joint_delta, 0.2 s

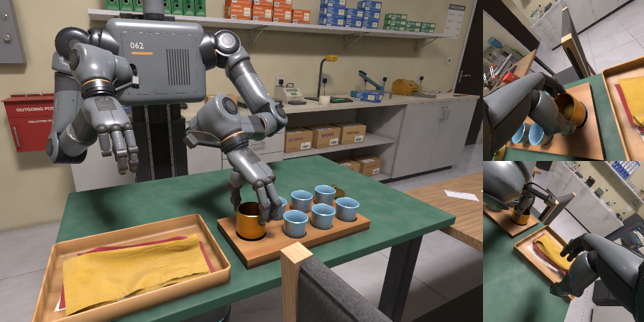R joints 2 16 -24 144 4 -103 22, 434 -151 179, 0 0 -100, 99 17 0, 61, tips 17 8 124, 27 85 125, 6 86 125, -13 40 67. L joints 32 26 -50 103 5 -96 81, 574 84 76, 0 1 -100, -91 -42 0, 57, tips 17 -11 124, 27 -84 125, 6 -84 125, -14 -43 56. Torso joints 669. Base. Camera 1052 -159 381, -86 39 -34, 42 91 1

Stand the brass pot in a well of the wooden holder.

R499500500500500500500501t500500500i500500500m500500500r500500500 L497501497500498506499485t501489499i500505500m500507499r500500500
